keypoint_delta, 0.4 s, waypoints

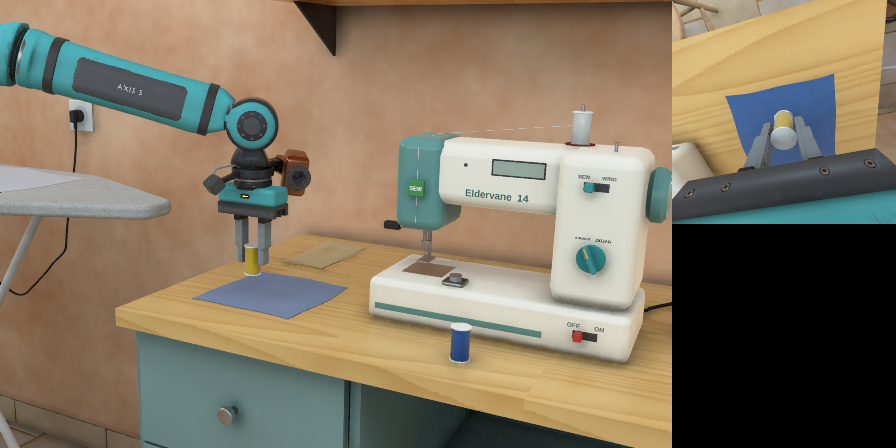R -135 339 1245, 0 100 0, -89 0 47, 30. Camera 420, 0 22 98, 100 -2 0

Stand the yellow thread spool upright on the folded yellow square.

R555506651475500515527500487
